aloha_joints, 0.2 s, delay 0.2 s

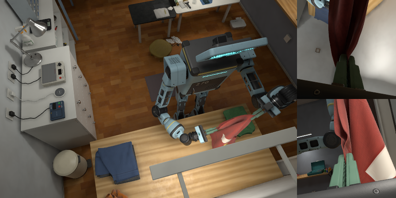R joints 30 24 -21 98 138 -62 -80, 425 -82 1142, -1 92 40, 100 0 1, 3. L joints 90 -1 -10 87 69 -113 171, 469 25 1409, 21 -78 -59, 97 26 0, 3. Torso joints 516. Base. Camera 705 -596 2414, -42 10 -90, 24 97 -1
[1.567, -0.015, -0.178, 1.515, 1.212, -1.976, 2.991, 0.02, 0.518, 0.416, -0.361, 1.706, 2.405, -1.081, -1.402, 0.02, 0.516, 0.000, 0.000, 0.000]

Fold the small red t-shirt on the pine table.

[1.567, 0.060, -0.223, 1.485, 1.294, -1.947, 2.961, 0.00, 0.613, 0.543, -0.378, 1.726, 2.361, -1.085, -1.274, 0.00, 0.516, 0.000, 0.000, 0.000]
